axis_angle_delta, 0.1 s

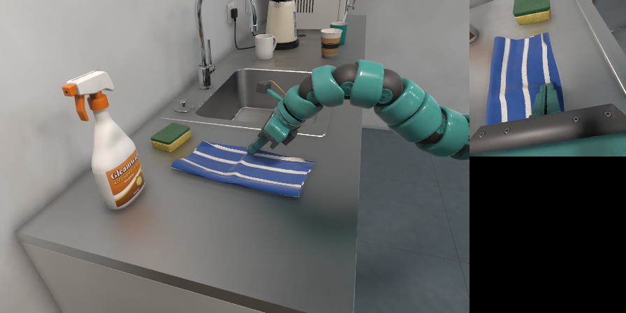R 829 -22 929, 64 -2 -77, -4 -100 0, 1. Camera 629 625 1350, 30 -78 -55, -94 -33 -5

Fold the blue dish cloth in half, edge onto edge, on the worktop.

position: 0.0 0.3 0.0; gripper: 0.4
